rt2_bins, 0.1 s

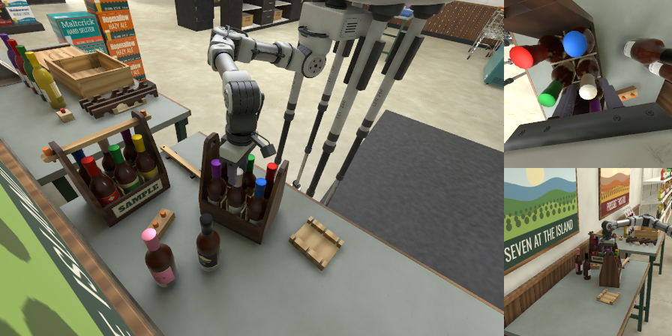R 725 296 226, 0 0 -100, 86 51 0, 46. Base. Camera 954 661 667, -43 -58 -69, -84 53 9

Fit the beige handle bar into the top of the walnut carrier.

0 129 124 142 128 128 128 148 128 128 128
